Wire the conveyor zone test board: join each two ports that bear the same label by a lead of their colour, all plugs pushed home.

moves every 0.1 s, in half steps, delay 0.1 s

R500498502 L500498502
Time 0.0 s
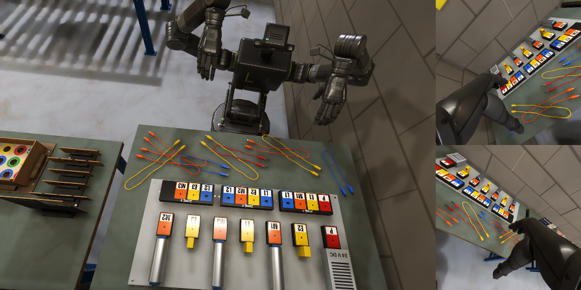C562 R503642412500600500484500401096t515488623i521606624m504606625r487607622l472604602e462650467 L601648371500600500516500599096t515512623i521394624m504394625r487393622l472396602e659648424

Lm500502500
Li498500500m500519499r500511501l500502501
Li496500500m500544485r500542494l502524507
Li495500500m501555462r502563467l506554496
Lm502540457r503550448l507561468
Li498500500m502517470l505538455
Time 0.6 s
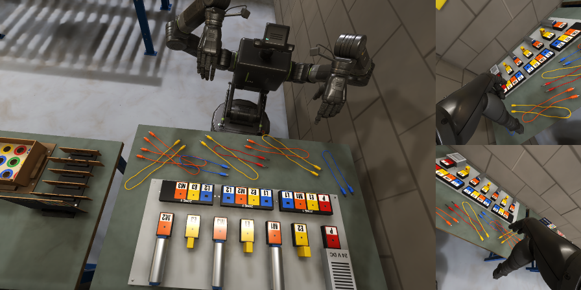C562 R502642412500600500484500401096t515488623i521606624m504606625r487607622l472604602e462650467 L600648371500600500516500599075t515512623i517395624m505448599r488450602l476439605e659648424

Lm501504488l501511465
Lm500501494l500500486
Lm500500495r500499495l501500495
Rm500498500 Ll501499497
Ri498500500m500481499r500489501l500498501 Lr500500498l501499499
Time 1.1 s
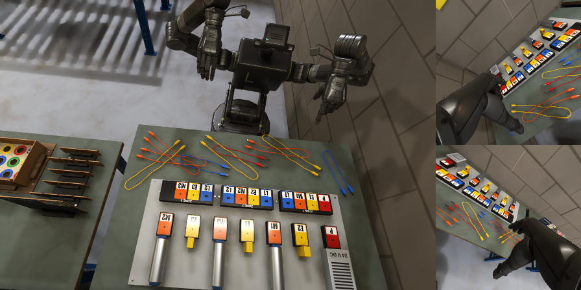C562 R502642412500600500484500401096t515488623i521606624m504606625r487607622l472604602e462650467 L600648371500600500516500599072t515512623i515394624m506457575r490460568l479462562e659648424

Ri496500500m500456485r500458494l502476507 Lr500500499l500499499
Ri495500500m502445462r502437467l506446496
Rm502460457r503450448l507440468
Ri498500500m502483470l505462455
Rl501489465
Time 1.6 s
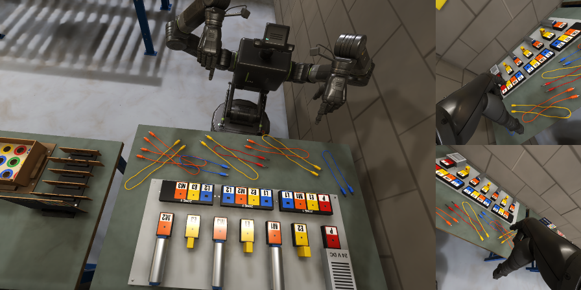C562 R502642412500600500484500401072t515488623i516604624m506545585r490540580l478541586e462650467 L601648371500600500516500599072t515512623i515394624m506456574r490460566l479461560e659648424

Rm500499494l500500486
Rm500500495r500501495l500501494
R502498502
R506500499500500498500r500500498
R512506496499498494500r500500499
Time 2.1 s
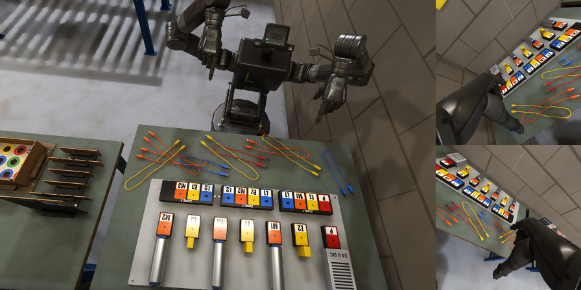C562 R503642412500600500484500401072t515488623i515605624m506544575r490540567l478539560e462650467 L601648371500600500516500599072t515512623i515394624m506456574r490460566l479461560e659648424

R519512493501496490500
R525516488502496484500e493510497
R532520485503494479500e491512497
R540524486504494473500e489514496
R550528484505494467500e489520492
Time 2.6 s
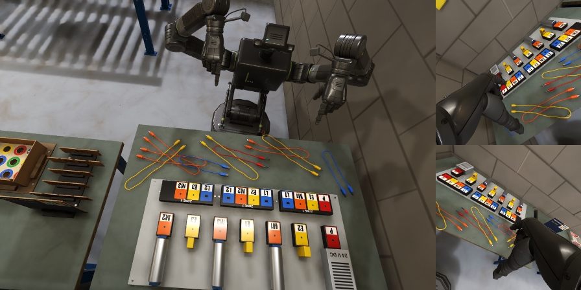C562 R509646408513599502488503401072t515488623i515606624m506544574r490540566l478539560e461652466 L601648371500600500516500599072t515512623i515394624m506456574r490460566l479461560e659648424

R556530486509494462500e487522492
R561532487512496456500e485526492
R566530492517498449500e483528492
R570528498522500444500e482532490
R573522499527502437500e482534490
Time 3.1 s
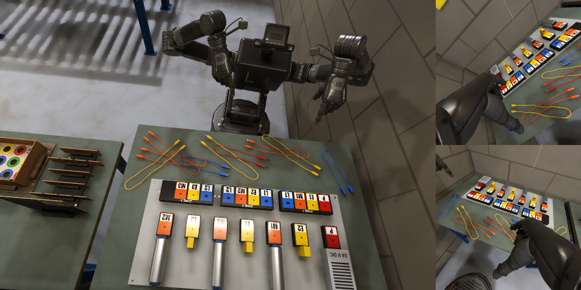C562 R526654405549586513496517402072t515488623i515606624m506544574r490540566l478539560e457657464 L600648371500600500516500599072t515512623i515394624m506456574r490460566l479461560e659648424

R573516501534504432500e481538493
R569508502542508429500e481540493
R565500500549512424500e479542495
R552492498557516421500e480540499
R539486488569522417500e478548499
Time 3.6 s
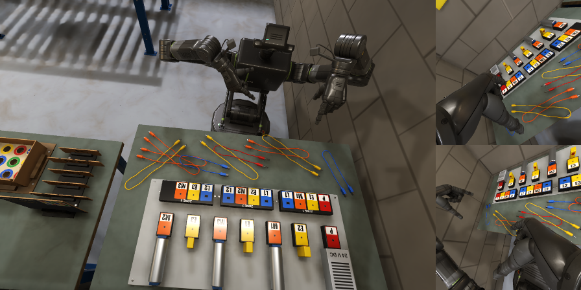C562 R545655406590533530510550414072t515488623i515606624m506544574r490540566l478539560e452666462 L601648371500600500516500599072t515512623i515394624m506456574r490460566l479461560e659648424

R522484474576524416500e480546501
R506486459585528417500e480546503
R490490445589530416500e481544507
R474492435591532416500e483542507
R461490429591534418500e487532510
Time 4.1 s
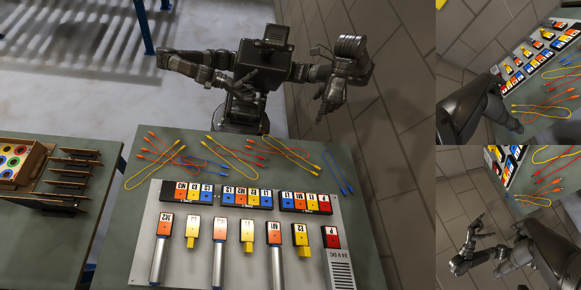C562 R548648395586449499545578457072t515488623i515606624m506544574r490540566l478539560e447677463 L600648371500600500516500599072t515512623i515394624m506456574r490460566l479461560e659648424

R451482428587534418500e491522505
R446470435577534422500e496510503
R441458446569532423500
R441456458564532426500
R442466466562530426500e504486499
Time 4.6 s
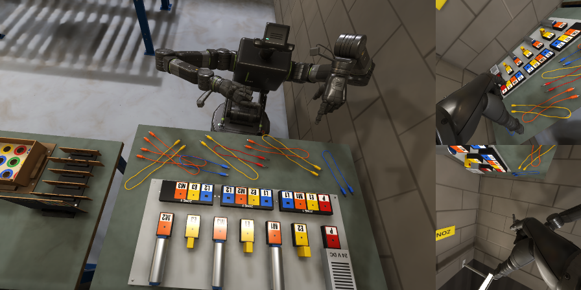C562 R532641375529431434586549487072t515488623i515606624m506544574r490540566l478539560e445682465 L600648371500600500516500599072t515512623i515394624m506456574r490460566l479461560e659648424

R446482474562530428500e506486497
R447502482562528430500
R452518493559528435500
R458530504558528439500
R464544515560528441500
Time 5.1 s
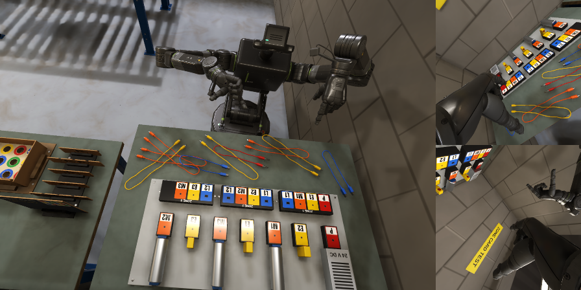C562 R516643369476476406597499475072t515488623i515606624m506544574r490540566l478539560e446678465 L600648371500600500516500599072t515512623i515394624m506456574r490460566l479461560e659648424

R467556521562528440500
R469568523567530435500
R475576522570530429500
R485576520568528427500 L502498502
R495568519564526430500
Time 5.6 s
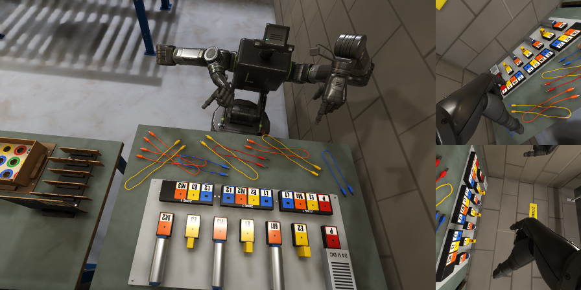C562 R507663374461550422576470443072t515488623i515606624m506544574r490540566l478539560e447675465 L600648371500600500516500599072t515512623i515394624m506456574r490460566l479461560e659648424

R500558516561524432500
R507548517557524435500
R511538517554522439500e506500487
R515530518548520444500e504502489
R517520520545520451500e504502489
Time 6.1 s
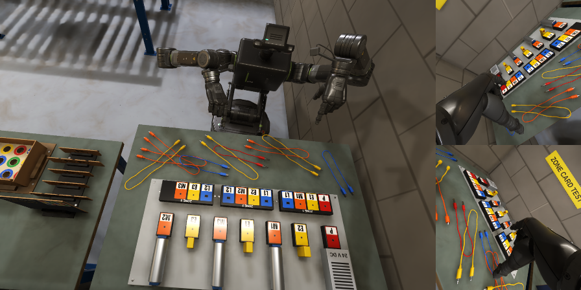C562 R509678380494594467543472414072t515488623i515606624m506544574r490540566l478539560e449676462 L601648371500600500516500599072t515512623i515394624m506456574r490460566l479461560e659648424

R515516518540518458500e504504489
R515508516535516464500
R513504516532512471500
R512500514527510476500
R510500513521508481500
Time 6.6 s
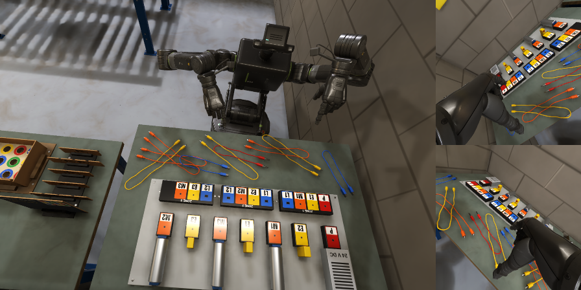C562 R514682385524597498524492403072t515488623i515606624m506544574r490540566l478539560e449676459 L601648371500600500516500599072t515512623i515394624m506456574r490460566l479461560e659648424

R507498509516506485500
R505498507511504490500
hold
hold
hold
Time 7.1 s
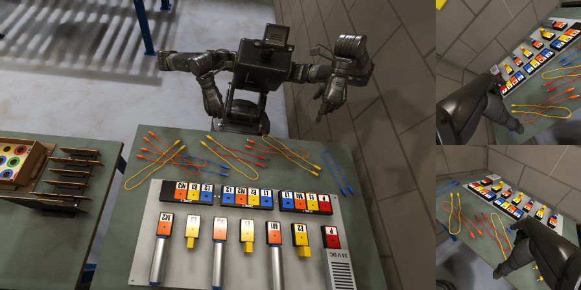C562 R516682387533594507519500402072t515488623i515606624m506544574r490540566l478539560e450677459 L601648371500600500516500599072t515512623i515394624m506456574r490460566l479461560e659648424

hold
hold
R502496502
hold
R503496504
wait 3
B500499502
B502497511
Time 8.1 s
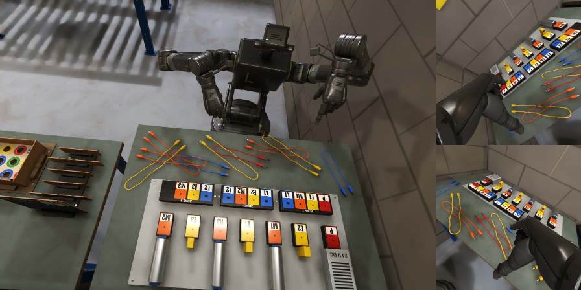C562 R516682387533594507519500402072t515488623i515606624m506544574r490540566l478539560e450677459 L601648371500600500516500599072t515512623i515394624m506456574r490460566l479461560e659648424

B504495524
R500498500 B505492538
B507489550
B509486560
B510485567
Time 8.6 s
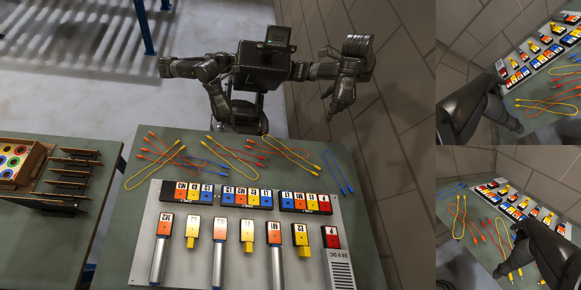C562 R526682380532594510529500404072t515488623i515606624m506544574r490540566l478539560e453677444 L612648373500600500505500600072t515512623i515394624m506456574r490460566l479461560e664648432

B511484572
B512483576
B511483576
B511484574
B511485570
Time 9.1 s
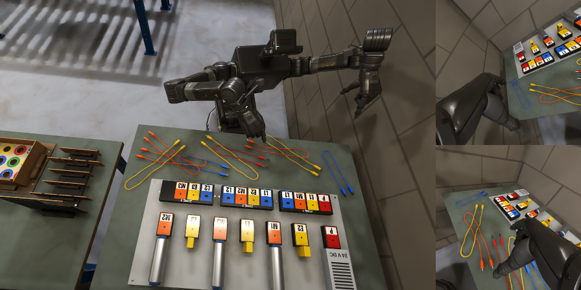C562 R554682365529594519554500416072t515488623i515606624m506544574r490540566l478539560e466677408 L639648382500600500478500598072t515512623i515394624m506456574r490460566l479461560e674648453

B510486563
B508488554
B506490542
B504493531
B502496518
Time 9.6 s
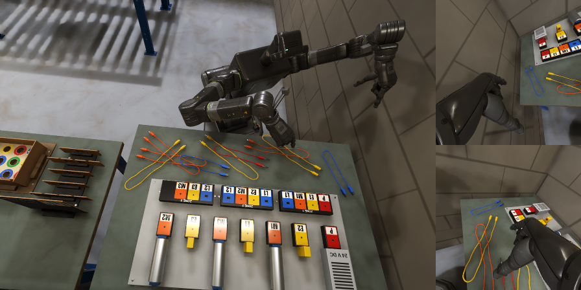C562 R579682360524594524571500430072t515488623i515606624m506544574r490540566l478539560e485677382 L658648394500600500458500591072t515512623i515394624m506456574r490460566l479461560e677648471

hold
hold
hold
hold
R524512497501512498500t500502501i500498501
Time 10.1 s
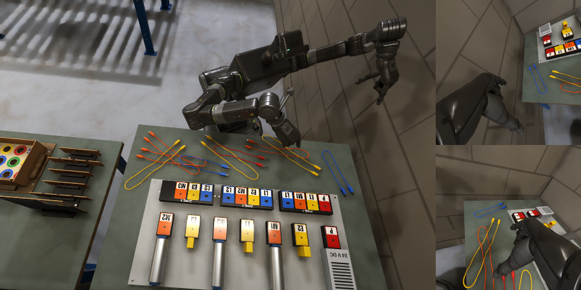C562 R583681360523594525573500432072t515488623i515606624m506544574r490540566l478539560e488677379 L661648397500600500455500589072t515512623i515394624m506456574r490460566l479461560e677648474

R547526493502526496500t500507502i500493502
R556532493504534497500t500512501i500488501
R552530491502538496500t500513501i500489501
R550528494502538496500i499492498
R550528494503540495500t500505500i499491490
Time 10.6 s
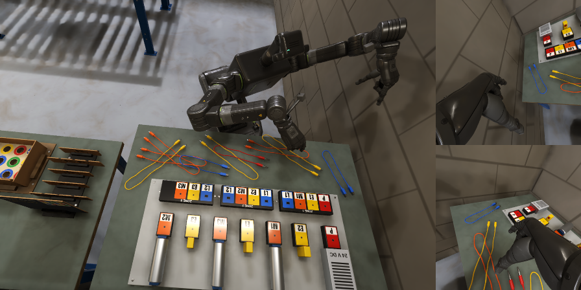C562 R593688357530593521557500418055t515498624i515593626m506544574r490540566l478539560e493676377 L661648397500600500455500589072t515512623i515394624m506456574r490460566l479461560e677648474

R548528494501540494500i500489484
R549528492500540496500t500500497i501490485e544482493
R548528494500540496500t500505492i502491491
R548526494500540496500t501511484i502490497
R549528492501540494500t501511484i501494499
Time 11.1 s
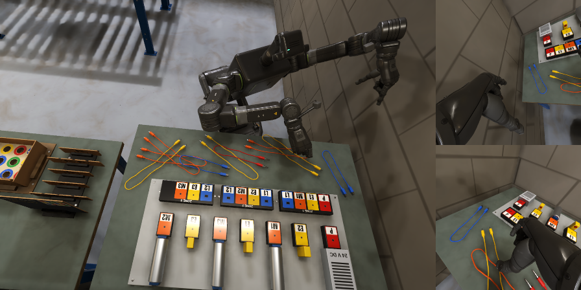C562 R606695355539591510525500403039t515506623i516576609m506544574r490540566l478539560e504672375 L661648397500600500455500589072t515512623i515394624m506456574r490460566l479461560e677648474

R549528492501540494500t501510489i501495500
R549528492500540496500t500509496i500496500
R548528494498540495500t501511499
R548528494498540495500t500501499i500498499l500500499e579494505
R547532493498540495500t500497500i500499500e584498507
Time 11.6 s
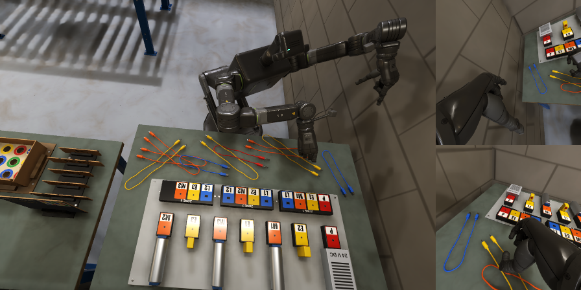C562 R620703352544589495489500401017t517523607i517567608m506543574r490540566l478539560e522670374 L661648397500600500455500589072t515512623i515394624m506456574r490460566l479461560e677648474

R547532493498540495500t500501500e585502510
R543536495498540495500l501500500
R537540494497538496500t501505500
R531546496497538496500t500501499i500497499
R522546498497528496500t500504498i501494498m500500498r500500498l500501498
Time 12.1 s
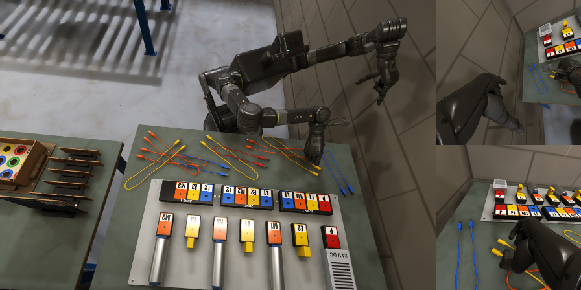C562 R632713349543587478456500410014t517526607i517566608m506543574r490540566l479539559e543671377 L661648397500600500455500589072t515512623i515394624m506456574r490460566l479461560e677648474

R512546499497518496500t500500499i500499500m501500500r499500500l500501500
R503534499499510497500t500501501i499502501m500500501r500500501l500500501
R498522499i499503501r500500501
R497508501500500500500
hold
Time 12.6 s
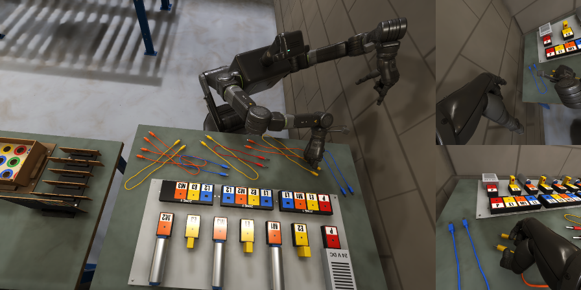C562 R635723348541586470442500419012t517528606i517565608m506543574r490540566l479539560e552677377 L661648397500600500455500589072t515512623i515394624m506456574r490460566l479461560e677648474

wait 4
R496496500
hold
hold
hold
R503508504500498500500
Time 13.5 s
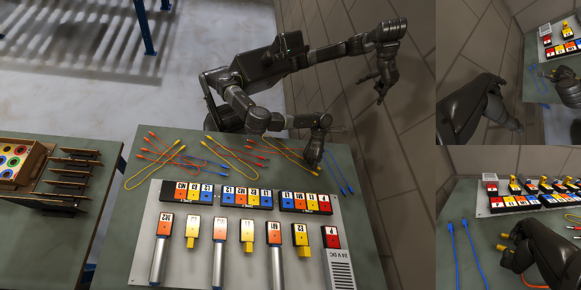C562 R635723348541586471442500418012t517528607i517566608m506543574r490540566l479539560e551677377 L661648397500600500455500589072t515512623i515394624m506456574r490460566l479461560e677648474

R507520504500496500500e508506502
R510530503500496500500
R508530502500496500500
R503526504
R499514502
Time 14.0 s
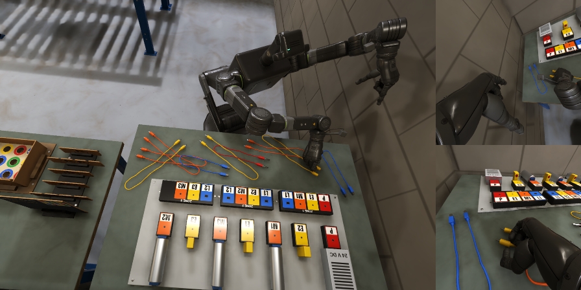C562 R637730348542587472445500417012t517528607i517566608m506543574r490540566l479539560e553679377 L661648397500600500455500589072t515512623i515394624m506456574r490460566l479461560e677648474

hold
hold
hold
hold
hold
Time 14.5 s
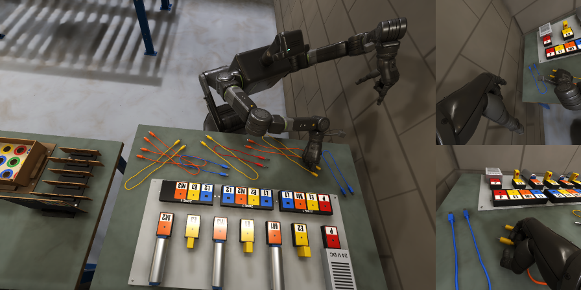C562 R637731349542586472445500417012t517528607i517566608m506543574r490540566l479539560e553680377 L661648397500600500455500589072t515512623i515394624m506456574r490460566l479461560e677648474

hold
Rt500501500i500499500
Rt501505500i501495500
hold
Rt500504500i500495500
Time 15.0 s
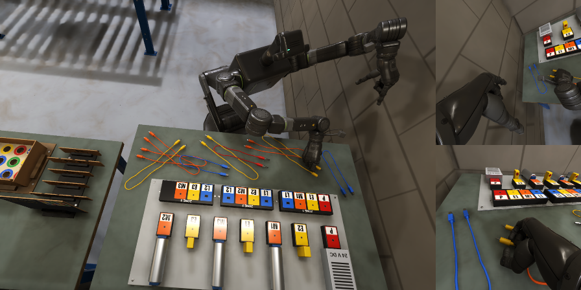C562 R637731349542586472445500417008t518531607i518563608m506543574r490540566l479539560e553680377 L661648397500600500455500589072t515512623i515394624m506456574r490460566l479461560e677648474

R497498501i501495500
Ri501495500
Rt500502500i501495500
Rt500503497i500495497m500500499r500500499
Rt502511493i502489493m500500497r500500497l500500498
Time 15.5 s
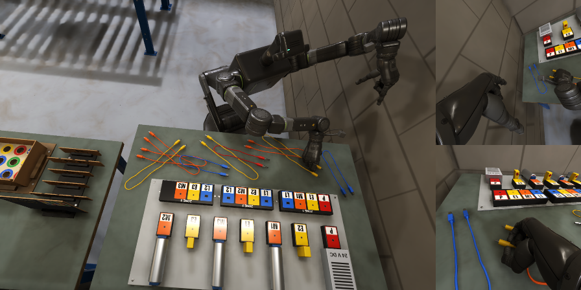C562 R637731349542586472445500417002t517534607i519557609m506543574r490540566l479539560e553680377 L661648397500600500455500589072t515512623i515394624m506456574r490460566l479461560e677648474

Rt503518488i504483487l501500497
Rm500500497r500500497
R496476498t502513493i502487491m500500497r500500497l501501497
R495442493t501509495i502490494m500500497r500500497
R491424486m500500497r500500497l500500498
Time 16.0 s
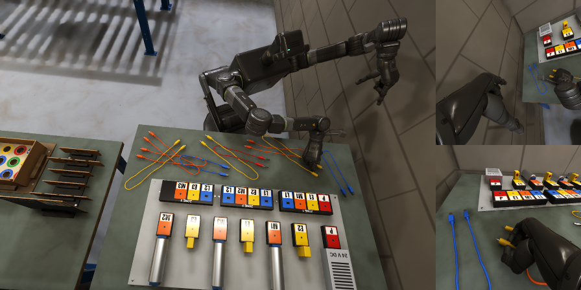C562 R637728348542586472445500417001t519534606i518557608m506543570r490540562l479540556e553680377 L661648397500600500455500589072t515512623i515394624m506456574r490460566l479461560e677648474

R490434484m500500497r500500497l500500498e490470506
R491458486
Rt500511494i502488492m500500497r500501497l500501498
Rt500509495i502490494m500500497l500501498
R497498501
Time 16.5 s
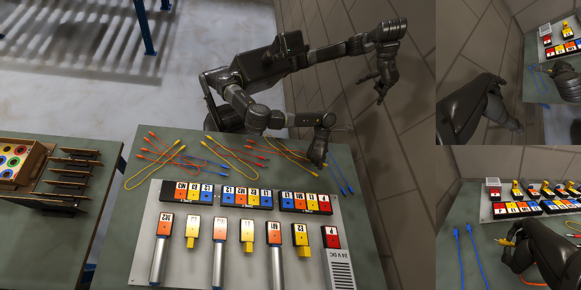C562 R636717345542586472445500417001t518534606i524557608m506544565r490540558l479540553e551674378 L661648397500600500455500589072t515512623i515394624m506456574r490460566l479461560e677648474

Rm500501498r499501499l500501499
hold
hold
Rm500501500r500502499
hold
R496490498503494504500
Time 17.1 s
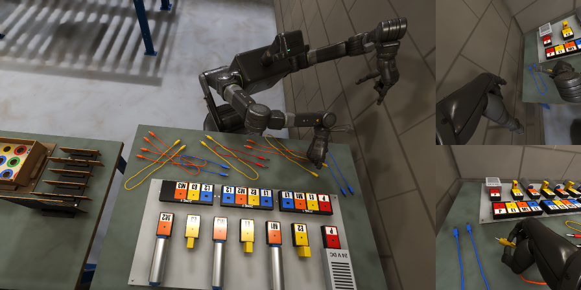C562 R636717345542586472445500417002t518534606i518557608m506545563r490542556l478542551e551674378 L661648397500600500455500589072t515512623i515394624m506456574r490460566l479461560e677648474

R496482495506486510500
R495470493510480516500
R496466491512474520500
R496462491513470523500
R494462490510470523500
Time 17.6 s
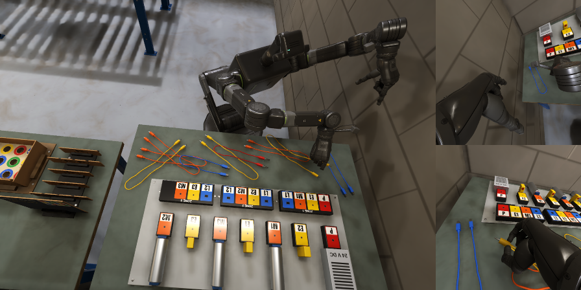C562 R635712344534593485459501409002t518534606i518557608m506545563r490543556l478542551e550672379 L661648397500600500455500589072t515512623i515394624m506456574r490460566l479461560e677648474

R494462490509470525500
R493464487508470524500
R492464485507470526500
R493466483505470525500
R493466483502468526500
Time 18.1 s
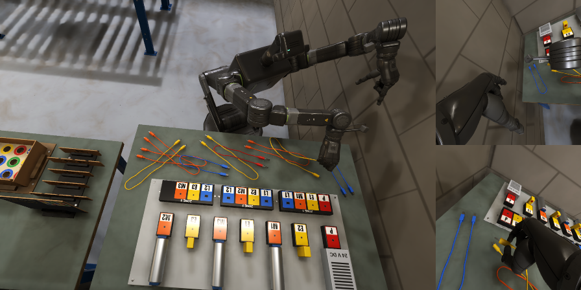C562 R633703341514599499484502401002t518534606i518557608m506545563r490543556l478542551e552669381 L661648397500600500455500589072t515512623i515394624m506456574r490460566l479461560e677648474

R492468480502468526500
R489470478500470527500t501511494i503488492
R490472477500470527500t501510495i502489493
R489476474498470526500t501512493i503487491
R487478473496470525500t502515492i504485489
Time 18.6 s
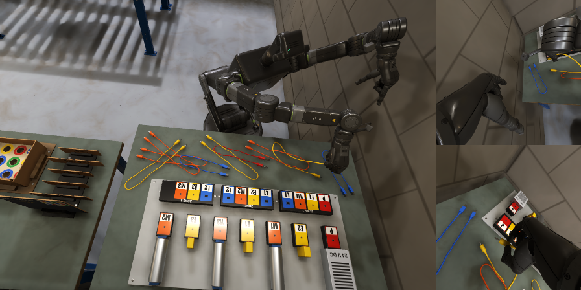C562 R630696335490599502511503401002t518534606i518557608m506545563r490543556l478542551e559667385 L661648397500600500455500589072t515512623i515394624m506456574r490460566l479461560e677648474

R487480473495468527500t502517490i504483487
R488482471493468526500t502519488i504481485
R486488470492470525500t503521486i505479483
R485490468489470526500
R485492468489468526500t502520487i504480484
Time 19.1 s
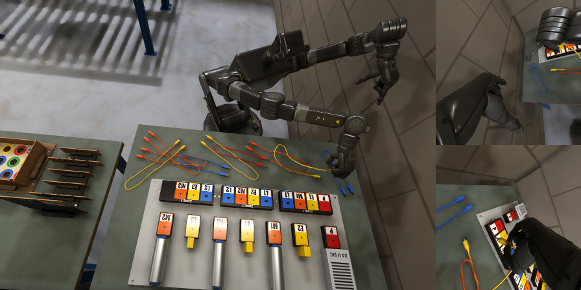C562 R627692327468594491537503407001t518535606i519557608m506545563r490543556l478542551e566667390 L661648397500600500455500589072t515512623i515394624m506456574r490460566l479461560e677648474

R484492469487468525500t502520488
R484494469488468523500
R484496469486470522500
R485498468484470521500t502521487
R484500469483468520500e473512475 Le499500497
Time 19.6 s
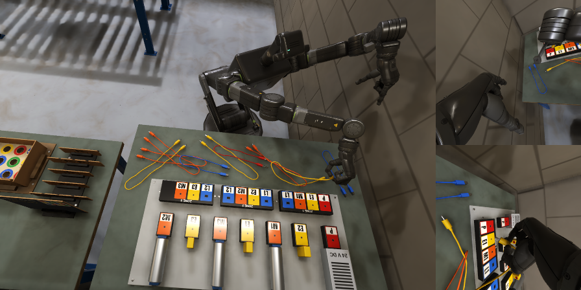C562 R623690317454584470560505420001t518535606i519557608m506545563r490543556l478542551e565668389 L661648397500600500455500589072t515512623i515394624m506456574r490460566l479461560e677648474

R484500469483468520500i505479483e463514472
R484500469482468518500
R484500469480468517500
R484502469480468517500
R486506470478470516500
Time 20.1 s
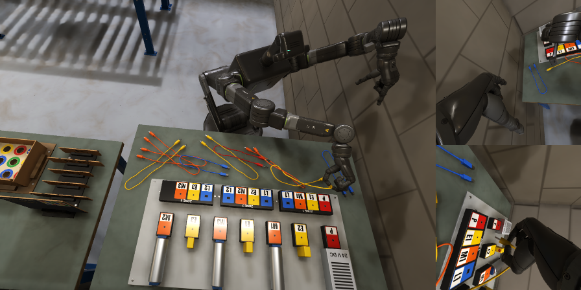C562 R620690308453568444580505440001t518535606i518557608m506545563r490543556l478542551e555670382 L661648397500600500455500589072t515512623i515394624m506456574r490460566l479461560e677648474

R486508470477470515500
R485512472477468513500
R485514472477468513500
R486518475477470510500
R489522478475470509500
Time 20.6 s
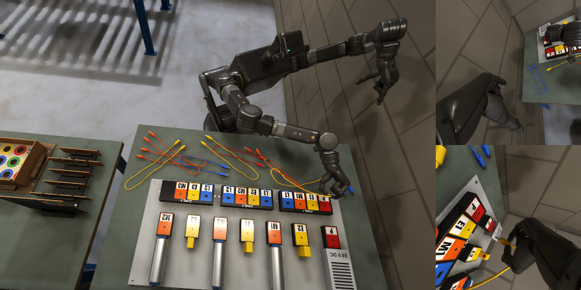C562 R618693299465549420593507463001t518535606i518557608m506545563r490543556l478542551e542673376 L661648397500600500455500589072t515512623i515394624m506456574r490460566l479461560e677648474

R491530486481476506500
R493538492489484503500
R497530496495492502500
R498518499
R499508502
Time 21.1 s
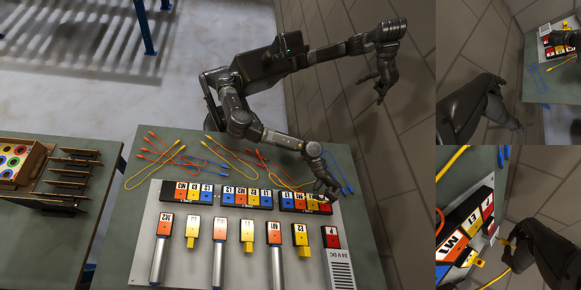C562 R617700295476537410597507477001t518535606i518557608m506545563r490543556l478542551e532678372 L661648397500600500455500589072t515512623i515394624m506456574r490460566l479461560e677648474

hold
hold
hold
hold
hold
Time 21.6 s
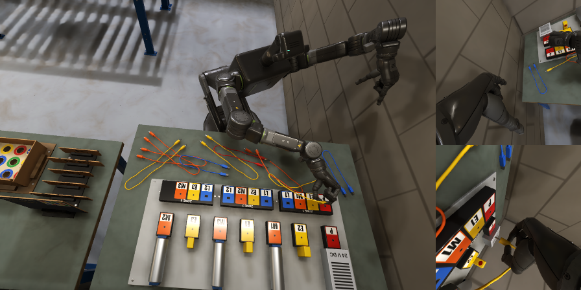C562 R617701295476537410597507477001t518535606i518557608m506545563r490543556l478542551e532679371 L661648397500600500455500589072t515512623i515394624m506456574r490460566l479461560e677648474

hold
hold
R500510504499500502500e506500501
R502526505500500504500
R502536505500500504500
R500540504500500504500
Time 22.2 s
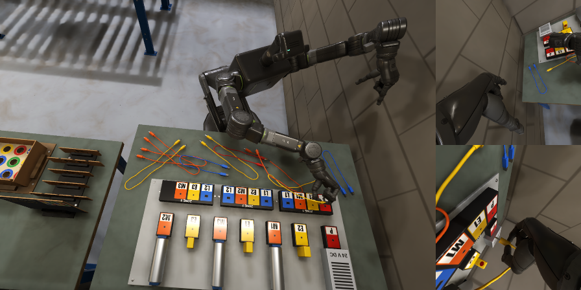C562 R617704296475536410597508477001t518535606i518557608m506545563r490543556l478542551e532679372 L661648397500600500455500589072t515512623i515394624m506456574r490460566l479461560e677648474

R500534504
R499524502
R499514502
R497512501
R497510501
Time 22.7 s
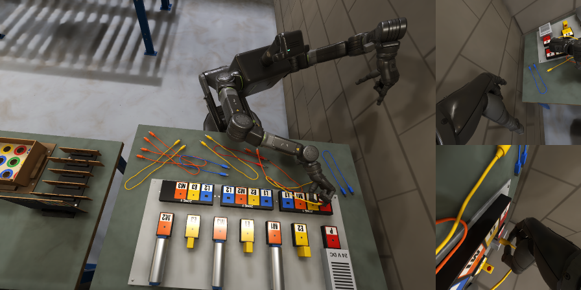C562 R618712296475536410597510477001t518535606i518557608m506545563r490543556l478542551e533683371 L661648397500600500455500589072t515512623i515394624m506456574r490460566l479461560e677648474

R497508501
hold
R498502504
hold
hold
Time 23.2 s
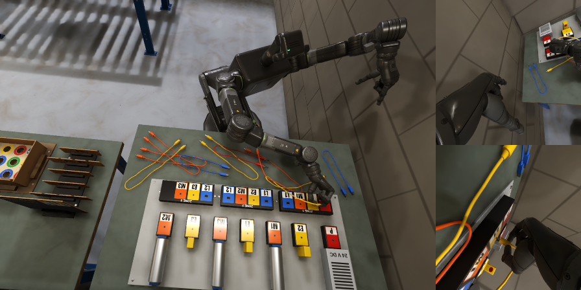C562 R618714296475536410597510477001t518535606i518557608m506545563r490543556l478542551e533684370 L661648397500600500455500589072t515512623i515394624m506456574r490460566l479461560e677648474

R496502507
R494506511
R493514510
R494520508
R495526504t503520488i506478481
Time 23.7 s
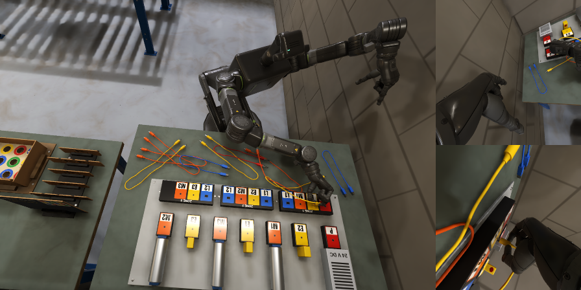C562 R617715297475535410597510477001t517535606i518557608m506545563r490543556l478542551e532684370 L661648397500600500455500589072t515512623i515394624m506456574r490460566l479461560e677648474

R495526502
R495524502
R495520502
hold
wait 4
R496506503502500501500t503516491i505481484e502498501
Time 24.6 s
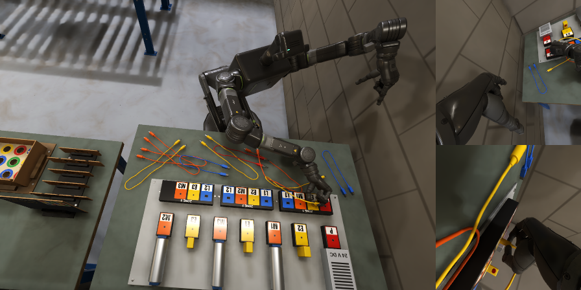C562 R617717297475535410597509477001t517535606i518557608m506545563r490543556l478542551e532686370 L661648397500600500455500589072t515512623i515394624m506456574r490460566l479461560e677648474

R499496502500500500500t502511494i504484487m500500499l500501499e505492503
R499490502t502508497i503487490
R498488504t501506498i502489492
R498488504t500505499i502491493
Rt500504499i502492494
